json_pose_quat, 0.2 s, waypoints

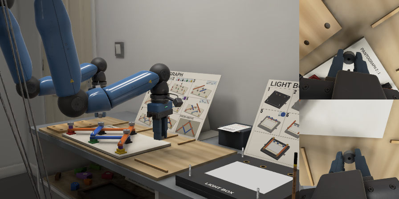R 437 -302 905, 0 0 -100, 97 23 0, 26. L 474 147 911, 1 1 -100, 69 -73 0, 26. Base. Camera -429 -1256 1248, 64 75 -16, 76 -65 -1
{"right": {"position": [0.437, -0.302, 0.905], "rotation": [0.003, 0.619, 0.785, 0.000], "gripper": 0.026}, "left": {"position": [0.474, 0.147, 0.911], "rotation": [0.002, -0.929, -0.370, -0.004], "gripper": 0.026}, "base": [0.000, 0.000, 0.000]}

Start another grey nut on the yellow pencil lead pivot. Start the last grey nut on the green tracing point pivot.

{"right": {"position": [0.389, -0.280, 0.912], "rotation": [0.001, 0.470, 0.883, 0.001], "gripper": 0.000}, "left": {"position": [0.440, 0.105, 0.920], "rotation": [0.001, -0.875, -0.484, 0.000], "gripper": 0.000}}
